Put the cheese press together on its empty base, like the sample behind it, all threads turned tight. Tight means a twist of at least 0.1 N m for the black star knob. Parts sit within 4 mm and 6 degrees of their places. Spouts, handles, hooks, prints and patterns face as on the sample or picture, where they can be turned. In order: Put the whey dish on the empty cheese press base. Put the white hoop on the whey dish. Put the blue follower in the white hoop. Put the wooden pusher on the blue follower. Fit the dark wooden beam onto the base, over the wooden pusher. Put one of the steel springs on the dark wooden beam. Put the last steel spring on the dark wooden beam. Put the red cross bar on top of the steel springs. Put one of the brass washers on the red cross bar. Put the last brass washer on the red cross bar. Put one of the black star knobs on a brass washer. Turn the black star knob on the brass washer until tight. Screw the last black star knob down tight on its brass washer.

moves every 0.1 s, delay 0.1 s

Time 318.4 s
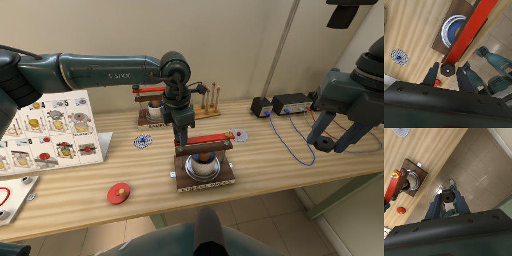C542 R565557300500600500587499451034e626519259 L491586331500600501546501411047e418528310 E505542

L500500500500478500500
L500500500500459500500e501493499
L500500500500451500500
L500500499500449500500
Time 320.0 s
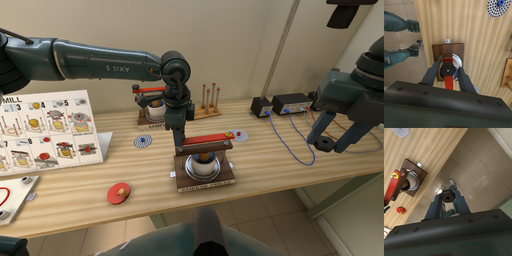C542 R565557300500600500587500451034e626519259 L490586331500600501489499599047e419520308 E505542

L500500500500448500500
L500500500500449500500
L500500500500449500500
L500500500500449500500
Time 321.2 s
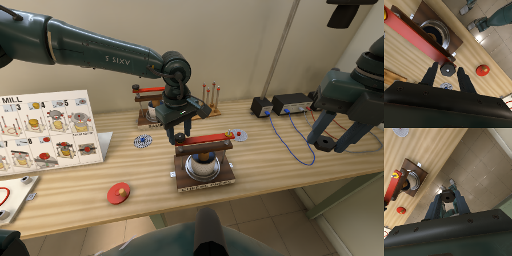C542 R565557300500600500587499451034e626519259 L491586331500600501437501423047e424507305 E505542

L500500500500471500500
L499500500500490500500
hold
hold
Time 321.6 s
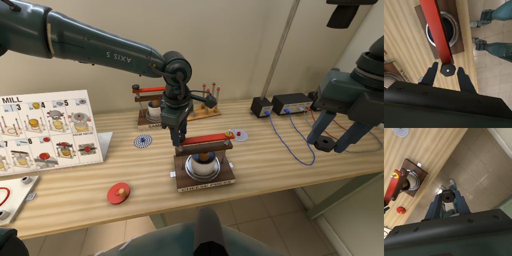C542 R565557300500600500587499451034e626519259 L490586332499600501469501405047e425506304 E505542

L500500499500501500484
hold
L501500500
hold
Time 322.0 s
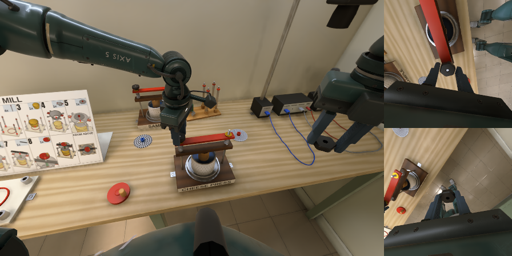C542 R565557300500600500587499451034e626519259 L490586331499600501468501405034e425506304 E505542

hold
hold
L501500500499503500500
L501500500499522500500
L500500500500500500500
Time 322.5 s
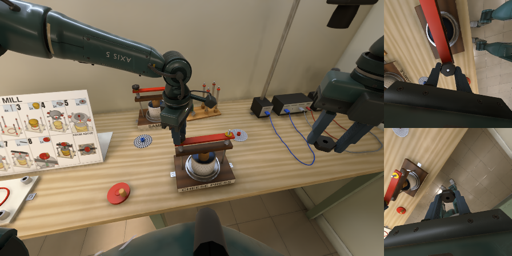C542 R565557300500600500587499451034e626519259 L491586332499600500463500407034e425507305 E505542

hold
hold
hold
hold
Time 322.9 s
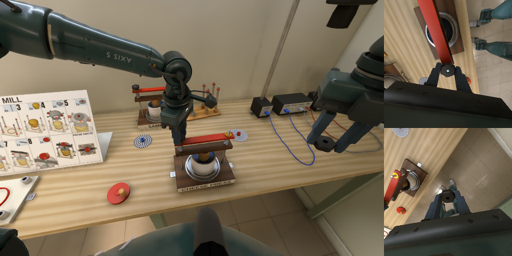C542 R565557300500600500587500451034e626519259 L491586331500600500466500406033e425506305 E505542

L499500501500500500500
L499500501500507500500
L499500501500514500500
L499500501500518500500
L499500501501519500500
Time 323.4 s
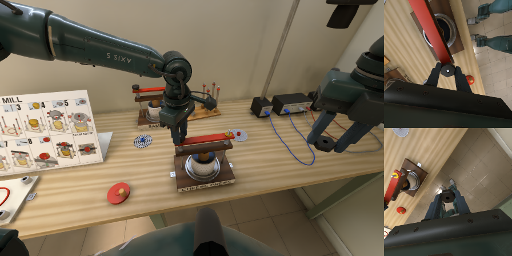C542 R565557300500600500587500451034e626519259 L491586331500600500450500413033e424508305 E505542

L499500501501519500500
L500500500500517500500
L501500499500511500500
L501500499500505500500
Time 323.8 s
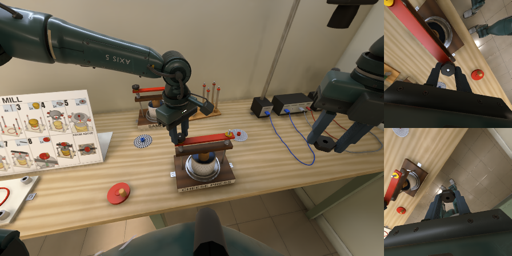C542 R565557300500600500587499451034e626519259 L491586332500600501433500426033e423509305 E505542

hold
hold
L500500500500501500514
hold
hold
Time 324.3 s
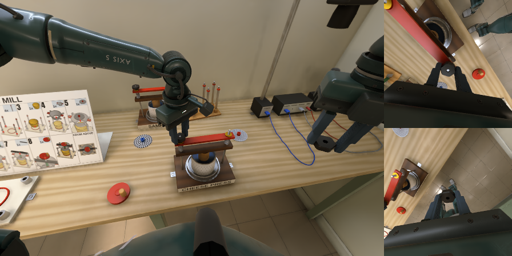C542 R565557300500600500587499451034e626519259 L491586332500600501432500427038e424509306 E505542

L500500500
hold
hold
L500489500
L499479500
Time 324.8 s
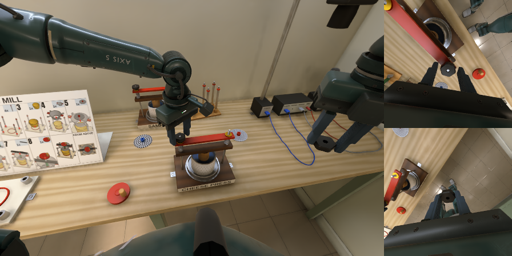C542 R565557300500600500587499451034e626519259 L491586331500600501431500427047e423508305 E505542

L498474500500502500500
R499500501 L497475499500506500500
R494503507499497500500 L495484498500512500500
R487506515498494500500 L493493497500516500500
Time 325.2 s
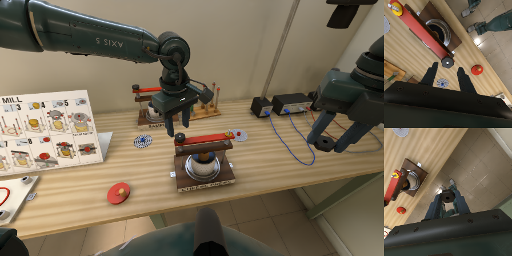C542 R565557300500600500587499452034e625519261 L489575331500600501427501432047e421505303 E505542

R480509523498491501500 L492498496500518500500
R475511529497489501500 L492498496499518500500
R472513532496488501500 L492498496499518500500e493500497
R470514534497487502500 L493498496500518500500
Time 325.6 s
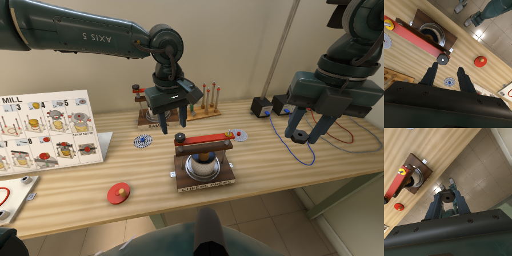C542 R555561311500600495594498465034e616517275 L486573329500600500411500454047e417506302 E505542

R469514535497486503500 L493497496500518500500
R469513536497486502500e466502533 L492497496500518500500
R469514536497487502500 L492498496500518501500
R470515535497487503500 L492498496500518500500
